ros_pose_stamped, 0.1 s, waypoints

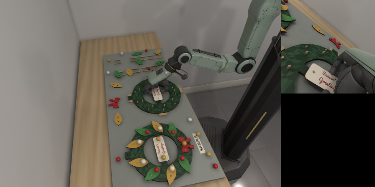R 466 195 886, 3 -1 -100, 90 44 2, 25, tips 22 26 129, 23 86 130, 8 54 76, -14 52 68. Base. Camera 310 901 1636, 23 -65 -72, -95 -30 -3
pose: {position: {x: 0.4657, y: 0.1951, z: 0.8860}, orientation: {x: 0.530, y: 0.848, z: 0.005, w: 0.013}}
gripper: {position: 0.0249}
thumb: {thumb_x: 0.0223, thumb_y: 0.0261, thumb_z: 0.1288}
index: {index_x: 0.0227, index_y: 0.0860, index_z: 0.1302}
middle: {middle_x: 0.0079, middle_y: 0.0544, middle_z: 0.0758}
ring: {ring_x: -0.0137, ring_y: 0.0516, ring_z: 0.0677}
base: {forward: 0.0000, left: 0.0000, turn_left: 0.000}

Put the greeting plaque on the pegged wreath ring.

pose: {position: {x: 0.4649, y: 0.1948, z: 0.8786}, orientation: {x: 0.530, y: 0.848, z: 0.005, w: 0.013}}
gripper: {position: 0.0096}
thumb: {thumb_x: 0.0225, thumb_y: 0.0297, thumb_z: 0.1278}
index: {index_x: 0.0231, index_y: 0.0819, index_z: 0.1287}
middle: {middle_x: 0.0079, middle_y: 0.0535, middle_z: 0.0764}
ring: {ring_x: -0.0137, ring_y: 0.0508, ring_z: 0.0683}
base: {forward: 0.0004, left: 0.0000, turn_left: 0.000}
